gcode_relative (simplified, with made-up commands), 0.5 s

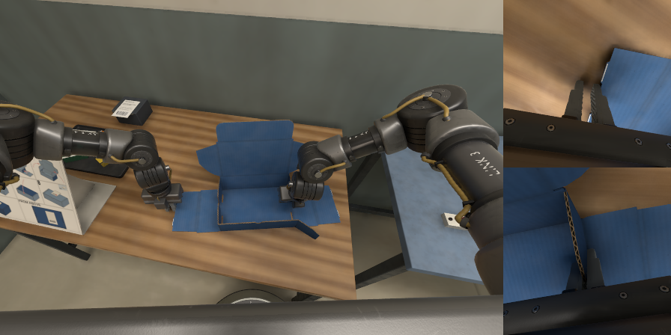R 487 -150 18, 34 2 -94, 7 -100 0, 3. L 462 270 13, -1 5 -100, 4 -100 -5, 13. Base. Head -2 53. Camera 122 -1 696, 60 -2 -80, -3 -100 0

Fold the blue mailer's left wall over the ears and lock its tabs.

T1 G91 G1 X0.0 Y0.0 Z0.0 A0.0 B0.0 C0.0 S4.1
T2 G91 G1 X0.9 Y-17.1 Z32.6 A-0.7 B-0.1 C0.0 S13.7
M100 (base) 0.0 0.0 0.1
